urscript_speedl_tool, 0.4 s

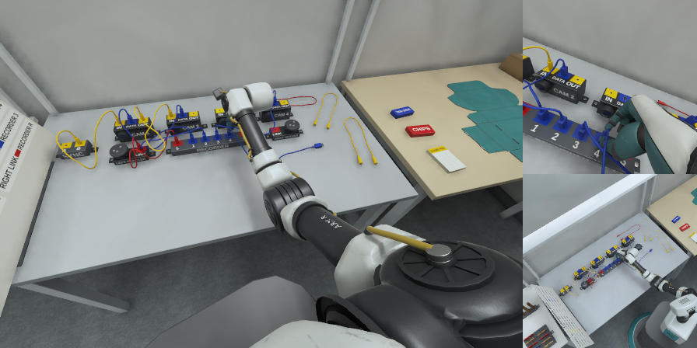R -99 550 629, -34 94 -7, -20 0 98, 3, tips 15 34 124, 16 59 126, 7 43 74, -10 40 66, -21 39 59. Base. Head -29 50. Camera 1403, 2 80 60, 100 -3 0

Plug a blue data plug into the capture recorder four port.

speedl(in_tool([-0.003, -0.003, 0.015, 0.00, 0.00, 0.00]), a=5)
rq_move(255)
set_thumb([0.000, 0.009, 0.000])
set_index([0.002, -0.011, 0.000])
set_middle([0.000, 0.000, 0.000])
set_ring([0.000, 0.000, 0.000])
set_little([0.000, 0.000, 0.000])
set_base([0.000, 0.000, 0.000])
set_head([0.00, 0.00])
